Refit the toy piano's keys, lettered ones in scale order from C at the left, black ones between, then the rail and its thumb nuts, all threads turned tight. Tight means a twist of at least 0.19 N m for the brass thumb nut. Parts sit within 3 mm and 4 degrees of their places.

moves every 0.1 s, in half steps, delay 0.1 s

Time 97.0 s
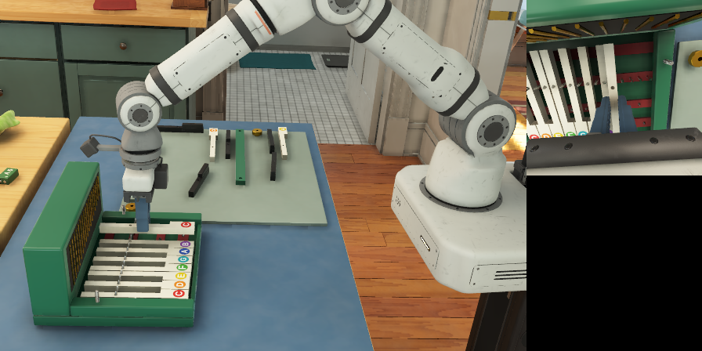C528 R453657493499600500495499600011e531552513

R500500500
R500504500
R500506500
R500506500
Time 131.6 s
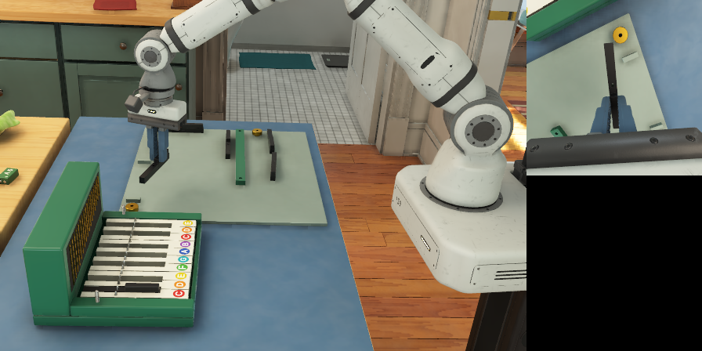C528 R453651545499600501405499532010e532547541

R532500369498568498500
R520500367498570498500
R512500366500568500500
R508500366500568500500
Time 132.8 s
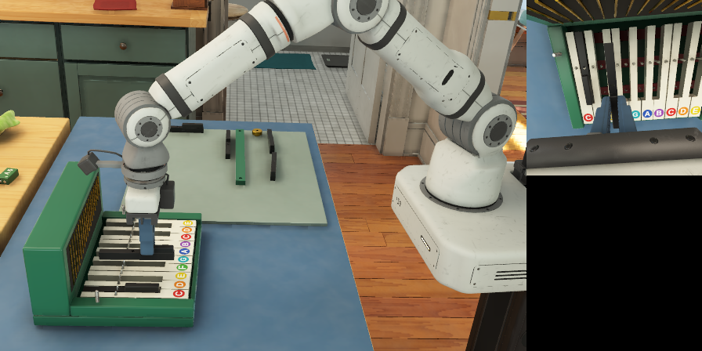C528 R459652466499600501494499600010e535552501

R475522485
hold
R498500502
hold
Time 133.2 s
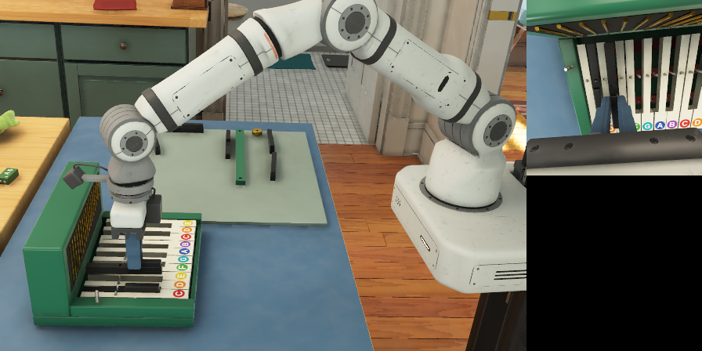C528 R455655463499600501495499600010e531558498

hold
R498502500
R498506500500500498500
R498508500
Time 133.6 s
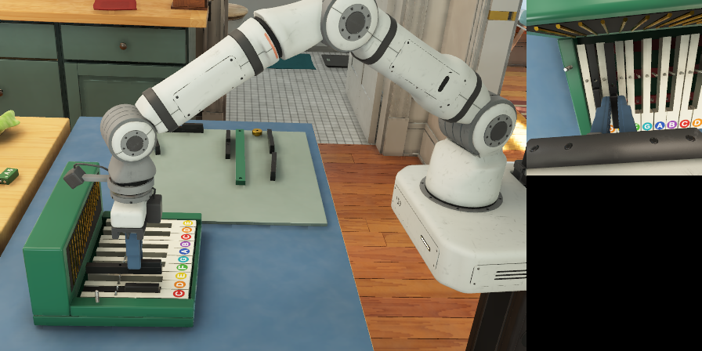C528 R455655463499600501495499600010e531558498

R498508500
R500506500
R502506500
R500508500
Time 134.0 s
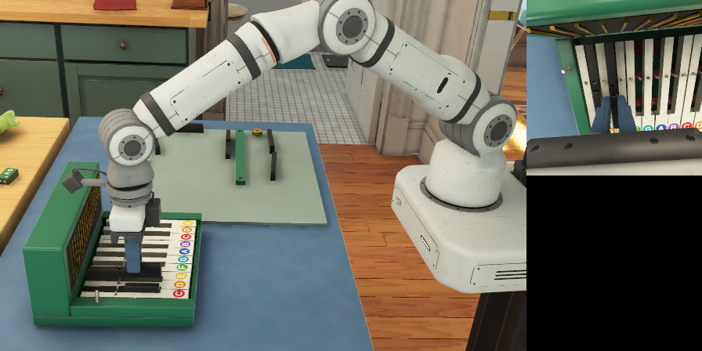C528 R455657463500600501495499600010e530560498

R500508500
R500510500
R502510500
R502510500
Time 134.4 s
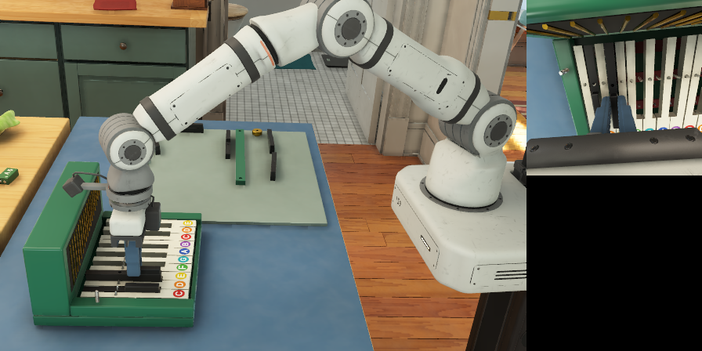C528 R455659463500600501495499600010e530561498

R500510500
R500510500
R500510500
R500506500
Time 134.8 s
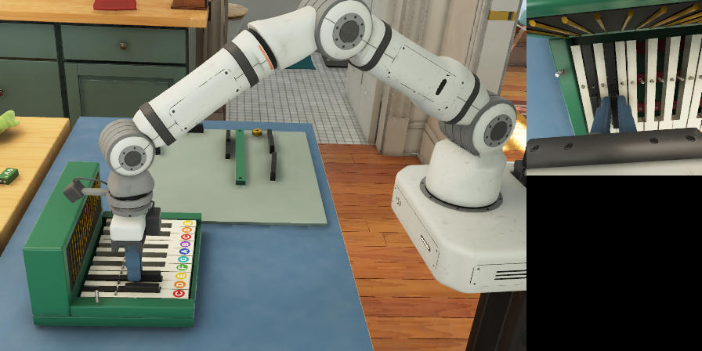C528 R455662463500600501495499600010e529562497

hold
hold
R500500500500500500510
R500500500500500500508
hold
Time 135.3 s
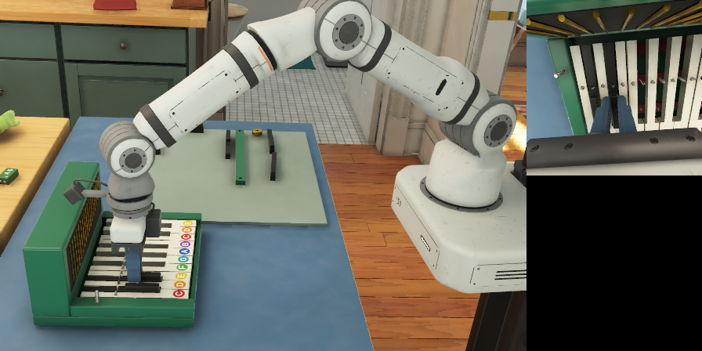C528 R455662463500600501495499600010e529562497

hold
R502488502
R502466502
R507452512500502500500
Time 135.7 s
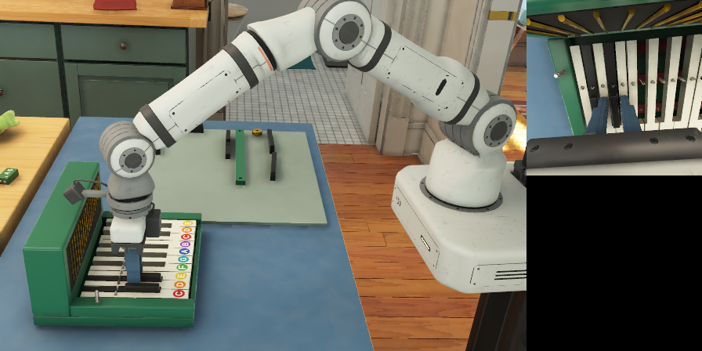C528 R455662463500600501495499600018e529562497

R517452533500508500500
R529466561500518500500
R542484590500528500500
R551496610500538498500
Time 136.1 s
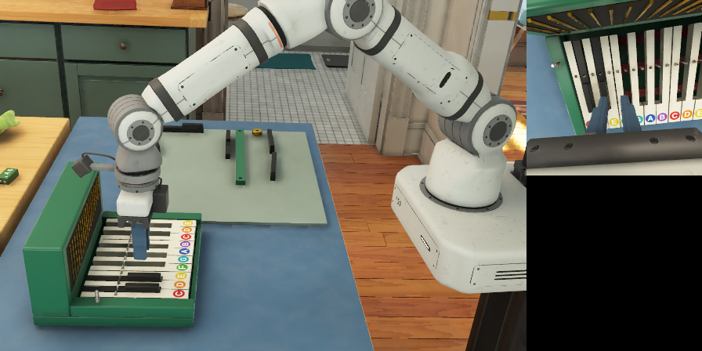C528 R458653470500600501501499600018e534553502

R557500619500544498500
R559502621500548500500
R559502621500552500500
R559500623502554500500
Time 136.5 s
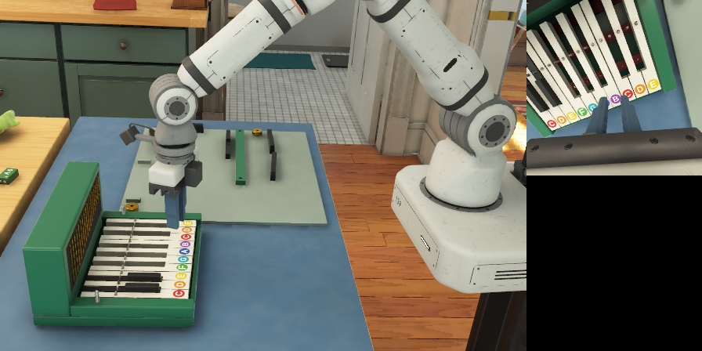C528 R470653494500600500531500595018e542540515

R559500623502556498500
R559500623502558498500
R557502623500558500500
R557502623500556500500
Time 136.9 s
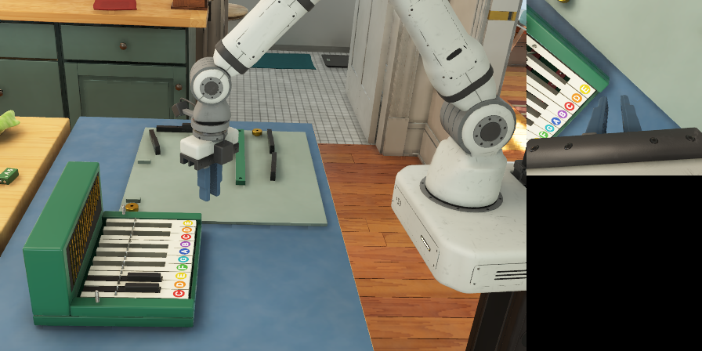C528 R483653519500600500567500574018e550531527

R559500621502556500500
R559500621502556498500
R559502623502552498500
R557502625502550500500
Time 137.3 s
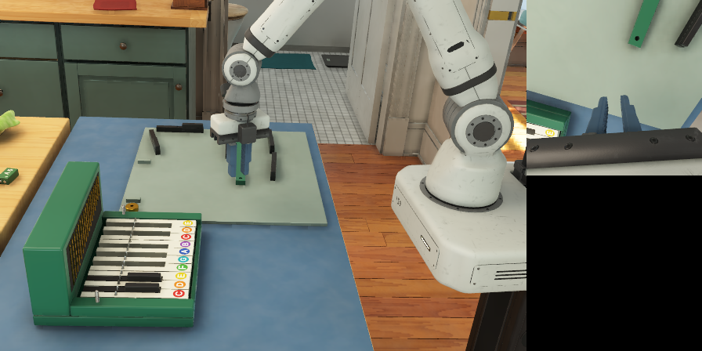C528 R496653544500600500591500541018e557526539

R557502623502546500500
R555502615502540500500
R548506600502532498500
R535514574502522498500
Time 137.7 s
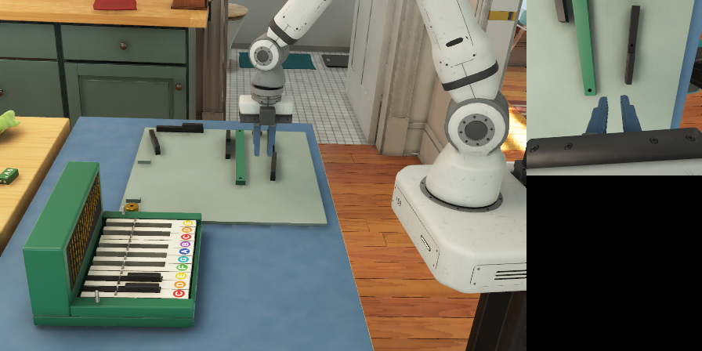C528 R508654569500600500600500508018e564524549

R518528543500512500500
R507528520500506500500
R502516508
hold
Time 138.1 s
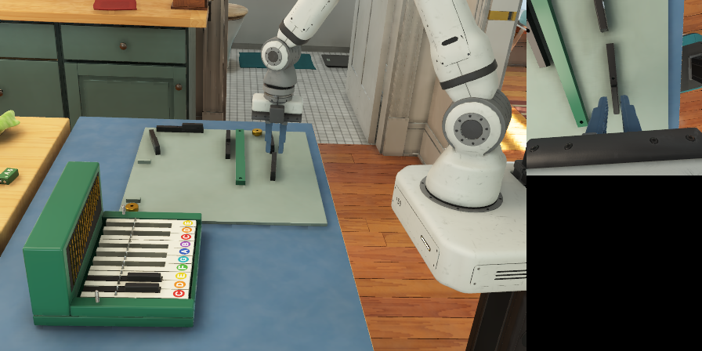C528 R514659580500600499600500496018e563526556

hold
hold
R500518498502498500500
R500534496
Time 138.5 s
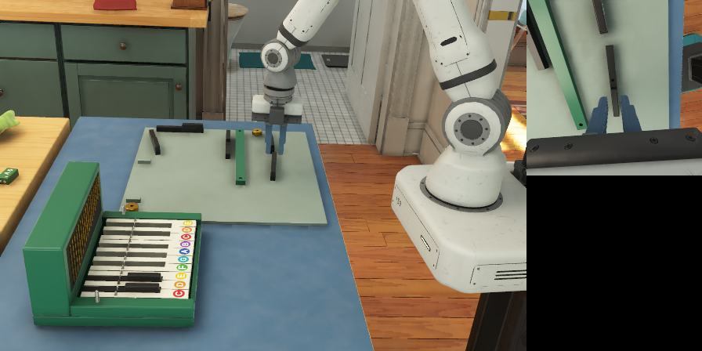C528 R514659580500600500600500496018e563526556

R500540496
R500532498
R502518498
R500506500
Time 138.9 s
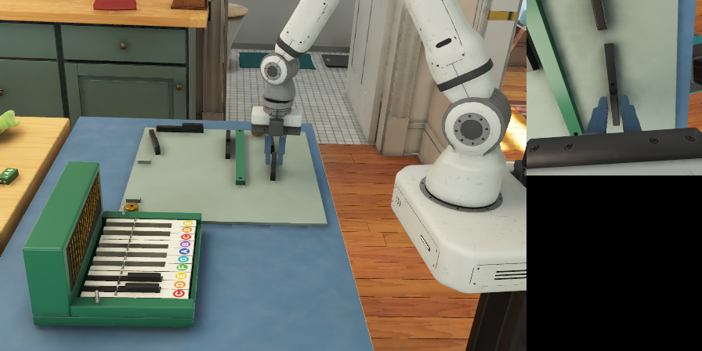C528 R514666579500600501600500497018e558529558

hold
hold
R500500500500500500482
hold
hold
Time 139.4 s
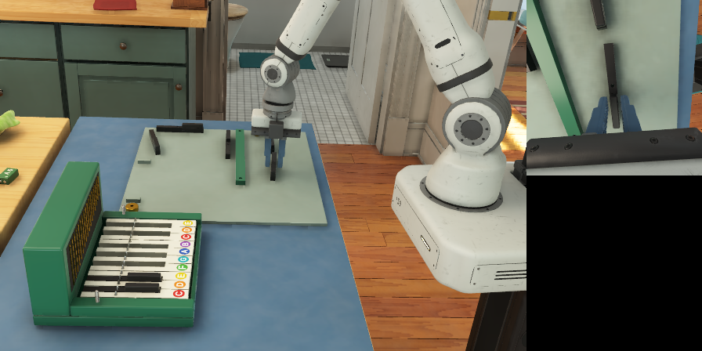C528 R514667579500600501600500497018e557530558

hold
hold
hold
R500496500
R500478500
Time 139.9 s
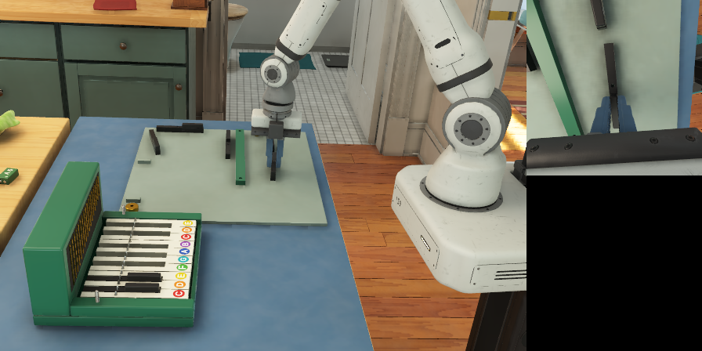C528 R514667579500600501600500497010e557530558

R500458498
R495436486500496500500
R485428469500490498500
R472444443500480498500
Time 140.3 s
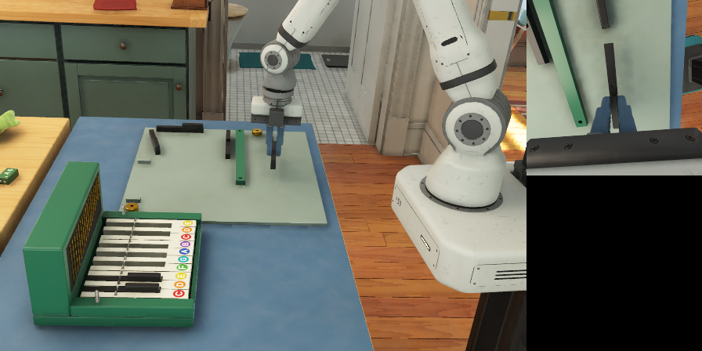C528 R513657577500600501600500499010e563526555

R460470416498468500500
R448488398498456500500
R445496387500450500500
R445500383500446500500
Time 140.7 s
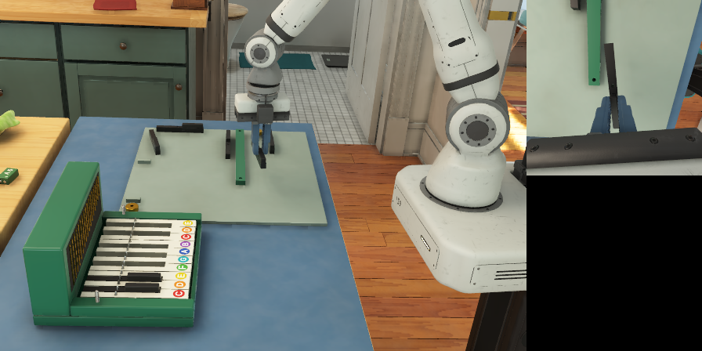C528 R504651560501600501597499525010e564524546

R445500383498442500500
R443502383498438500500
R443502383498436502500
R443502383498434502500
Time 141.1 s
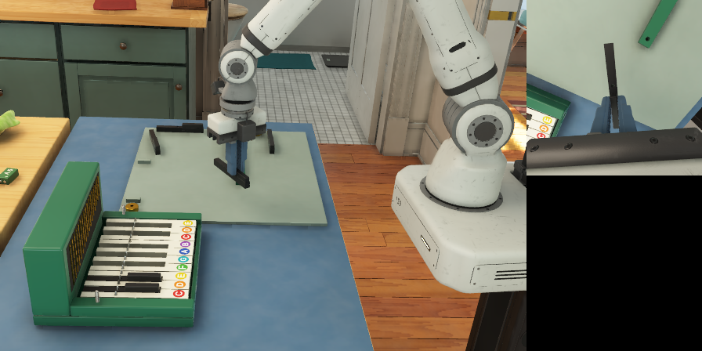C528 R491651535501600502578498563010e557526535

R443500385498434500500
R443500385500436500500
R443502383500440502500
R445500383498442502500
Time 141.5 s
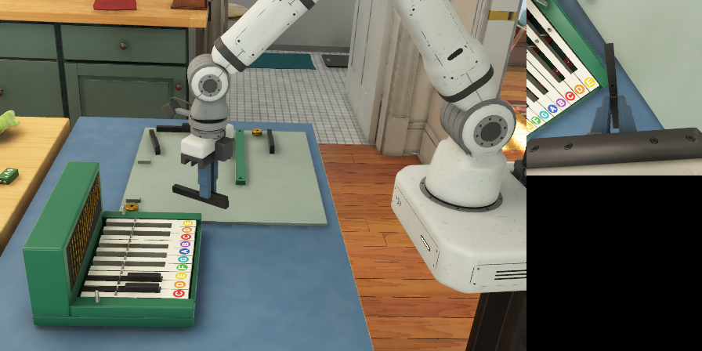C528 R479651511500600502541498591010e549532524

R445500385498446500500
R445500385498452500500
R445502387498458500500
R446506404500472502500
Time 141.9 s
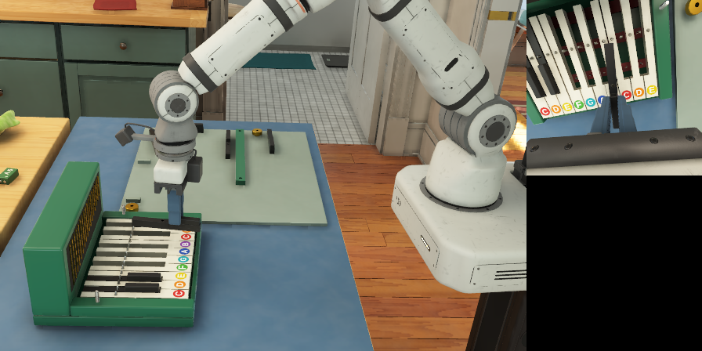C528 R467651487500600501504499600010e541541513

R447514424500488502500
R454520454
R463522480498500500500
R478514495
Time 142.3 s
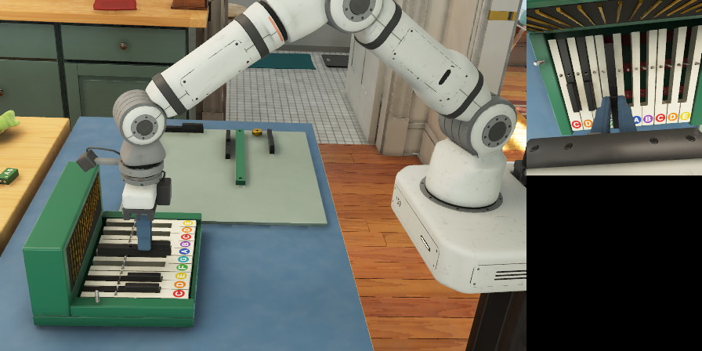C528 R456654473499600501495499600010e534552504

hold
hold
hold
hold
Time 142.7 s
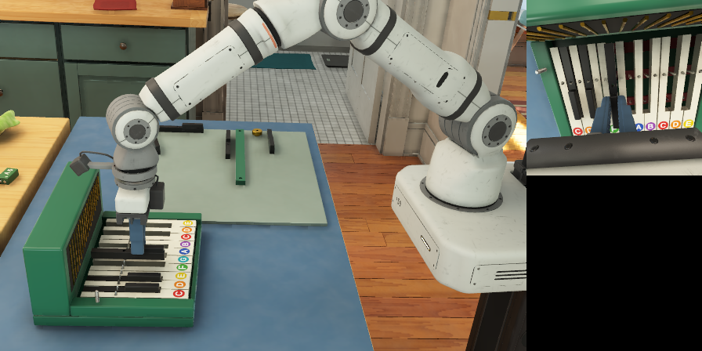C528 R454655473499600501495499600010e531555503

R500502502
R498506502500500498500
R498508502
R498508500
R500508500
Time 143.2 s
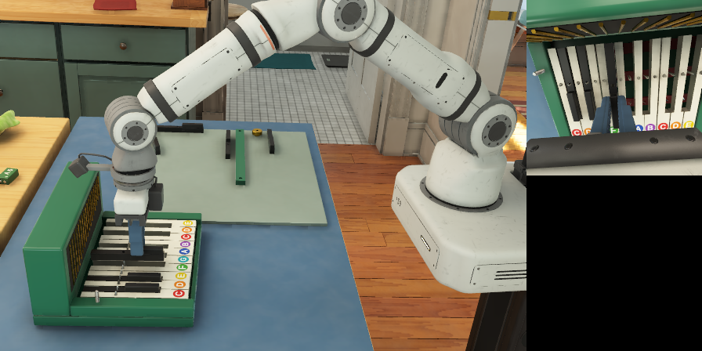C528 R454657473500600501495499600010e531556503

R502508500
R502508500
R500508500
R500510500
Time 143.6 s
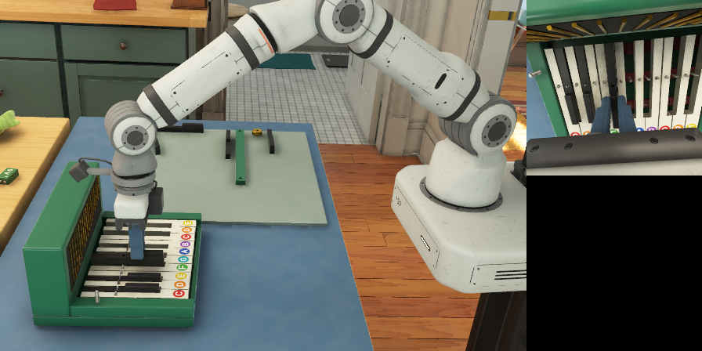C528 R454658473500600501495499600010e530557503

R500510500
R500510500
R500510500
R500510500
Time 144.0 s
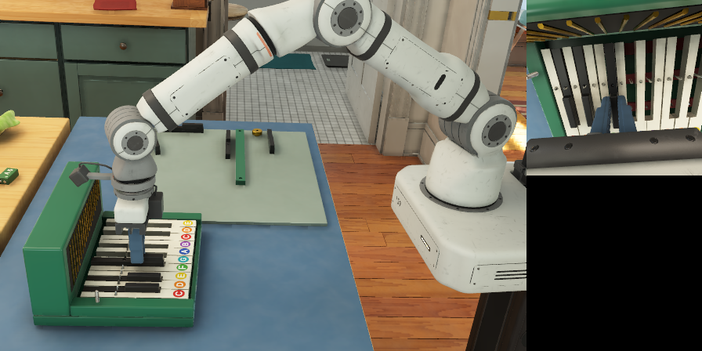C528 R454661473500600501495499600010e530558503

R500508500
R502504500
hold
hold
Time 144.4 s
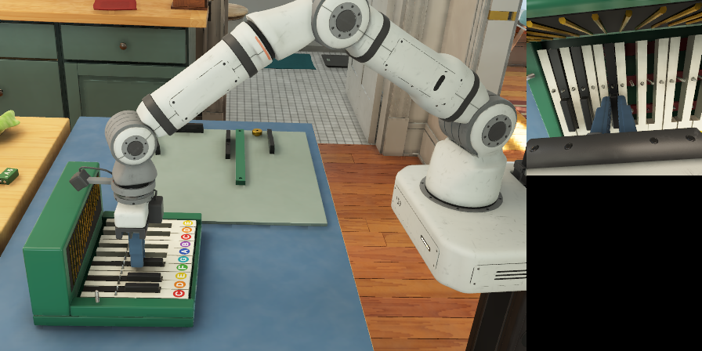C528 R454662473500600501495499600010e529559503

R500500500
R500500500500500500510
R500500500500500500508
hold
hold
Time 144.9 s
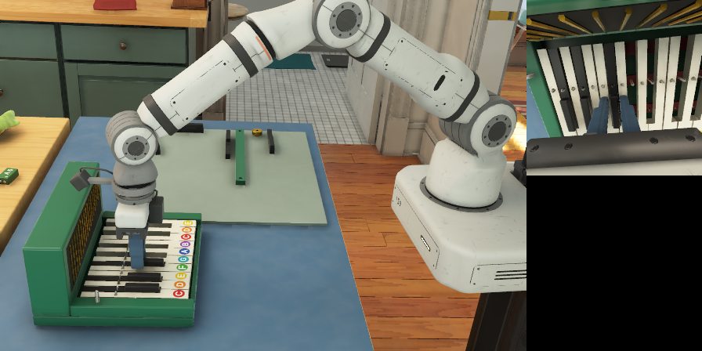C528 R454662473500600501495499600018e529559503

R500496500
R500476502
R500456506
R497450526500504500500
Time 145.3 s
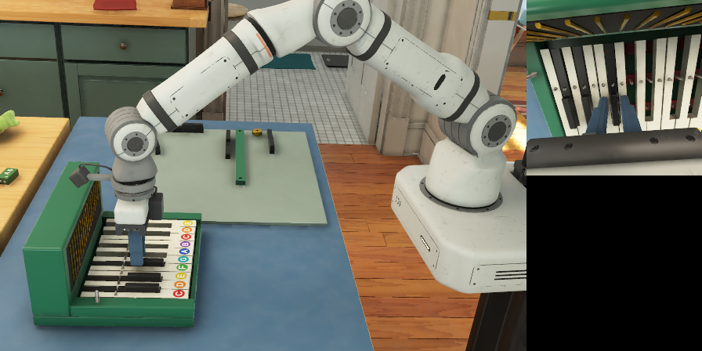C528 R454659473500600501495499600018e530558503

R494458552500510500500
R490478586500518498500
R487492614500526500500
R484502629500532500500
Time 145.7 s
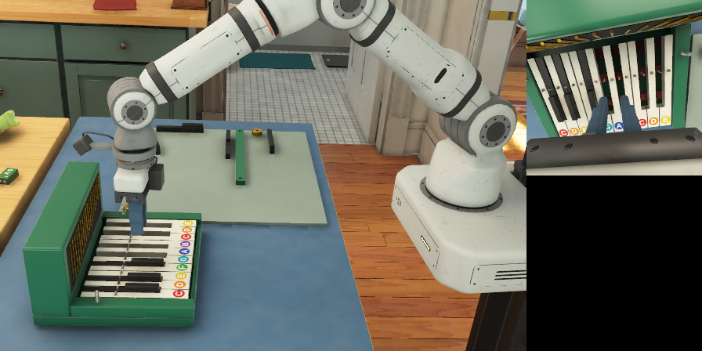C528 R453652487501600501505499600018e531553509

R484502635500536500500
R484502635500540500500
R484502635500542500500
R484500635502544500500
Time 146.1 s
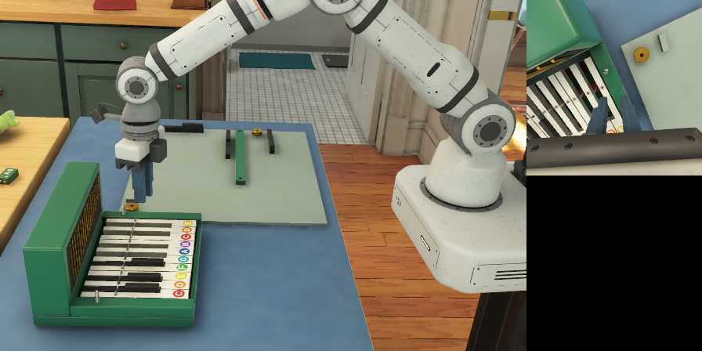C528 R450653515500600500532500595018e530550523

R484502635502546500500
R484502635500546500500
R484502635500546500500
R484500635502544500500
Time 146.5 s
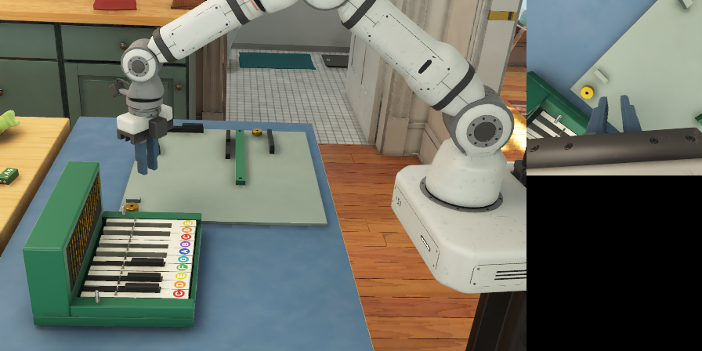C528 R447653544500600500561500579018e528552537

R486502636502544500500
R484502635500542500500
R484502635500540500500
R484502633502538500500
